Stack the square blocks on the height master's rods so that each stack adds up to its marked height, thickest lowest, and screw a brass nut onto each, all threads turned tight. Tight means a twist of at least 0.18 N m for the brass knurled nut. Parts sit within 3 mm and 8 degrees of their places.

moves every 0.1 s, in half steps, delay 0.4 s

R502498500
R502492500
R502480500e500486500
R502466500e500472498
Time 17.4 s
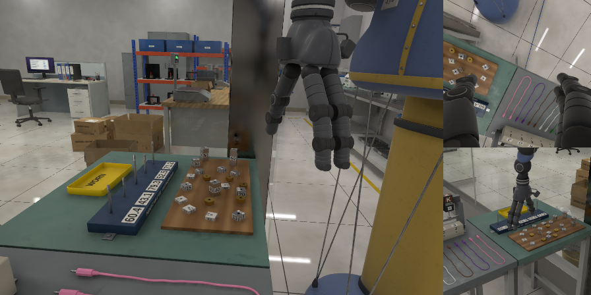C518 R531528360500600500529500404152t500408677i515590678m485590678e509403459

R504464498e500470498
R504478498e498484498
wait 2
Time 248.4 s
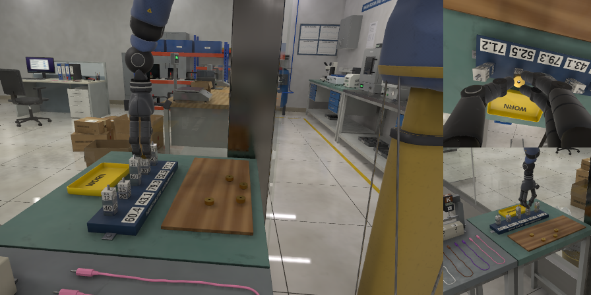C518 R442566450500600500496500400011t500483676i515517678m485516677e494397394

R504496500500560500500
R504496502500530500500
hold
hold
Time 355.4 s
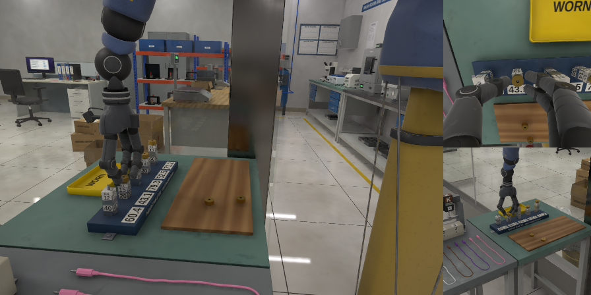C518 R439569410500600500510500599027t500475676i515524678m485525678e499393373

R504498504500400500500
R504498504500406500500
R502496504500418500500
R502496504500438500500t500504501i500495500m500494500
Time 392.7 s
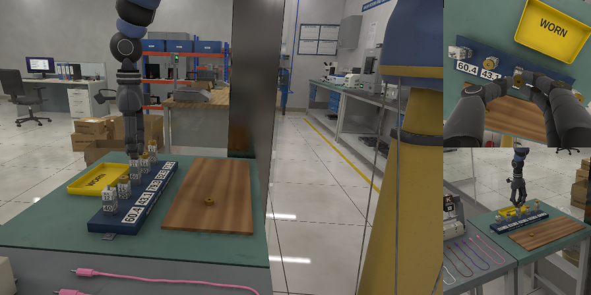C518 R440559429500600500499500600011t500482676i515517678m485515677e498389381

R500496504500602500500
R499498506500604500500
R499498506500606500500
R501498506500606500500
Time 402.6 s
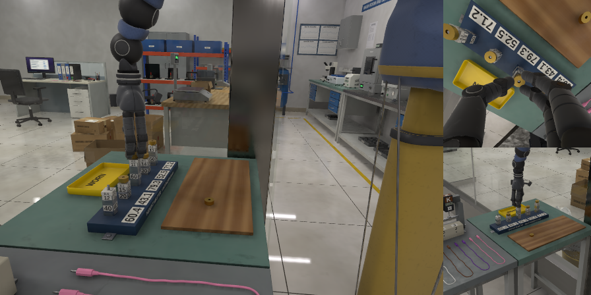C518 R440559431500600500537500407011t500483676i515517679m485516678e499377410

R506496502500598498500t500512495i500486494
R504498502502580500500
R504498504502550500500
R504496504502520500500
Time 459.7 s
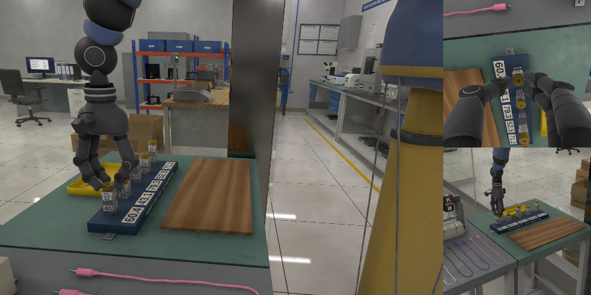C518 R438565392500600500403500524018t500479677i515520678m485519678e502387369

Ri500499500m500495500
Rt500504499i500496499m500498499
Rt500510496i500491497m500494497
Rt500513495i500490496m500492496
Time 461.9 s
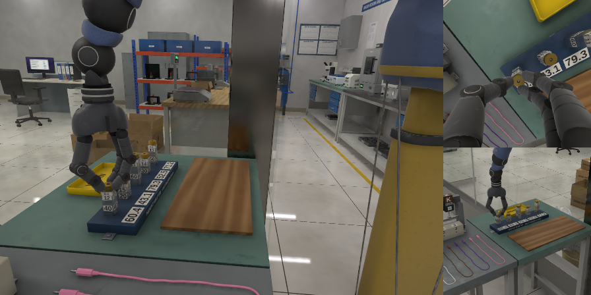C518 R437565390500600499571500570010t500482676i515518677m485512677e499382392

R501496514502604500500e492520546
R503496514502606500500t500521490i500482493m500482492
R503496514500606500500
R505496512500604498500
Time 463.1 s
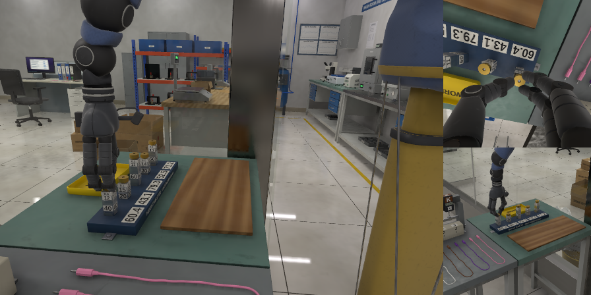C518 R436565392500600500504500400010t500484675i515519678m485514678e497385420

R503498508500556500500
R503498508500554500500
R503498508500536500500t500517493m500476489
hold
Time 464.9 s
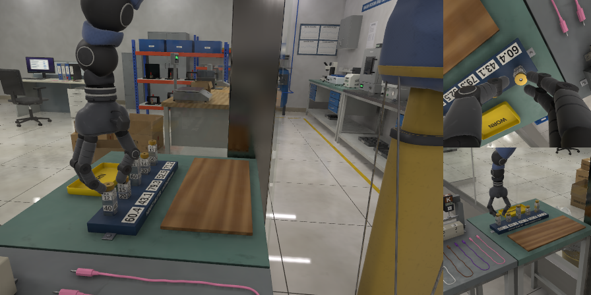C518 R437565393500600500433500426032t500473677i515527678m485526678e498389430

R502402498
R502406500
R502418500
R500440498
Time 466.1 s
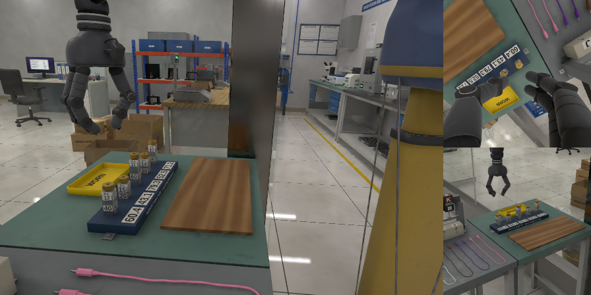C518 R437532393500600500433500426030t500473677i515526678m485526678e508367439

R504496498
hold
hold
hold
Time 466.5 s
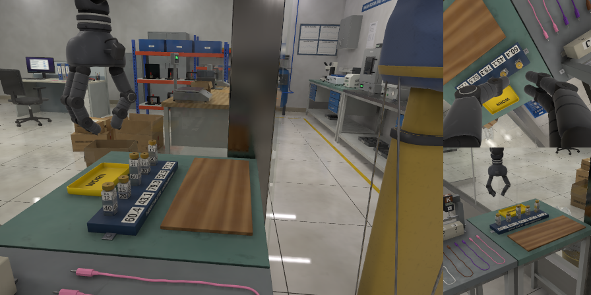C518 R437532393500600500433500426030t500473677i515526678m485526678e508367439

hold
hold
hold
hold
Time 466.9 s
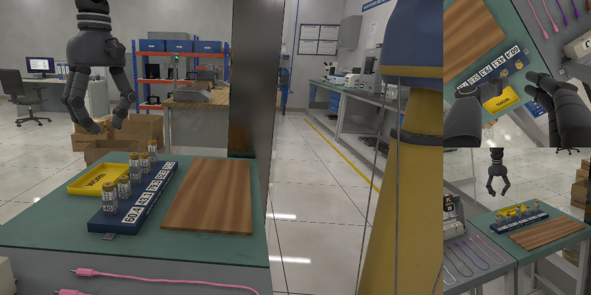C518 R437531393500600500433500426030t500473677i515526678m485526678e508367439

done
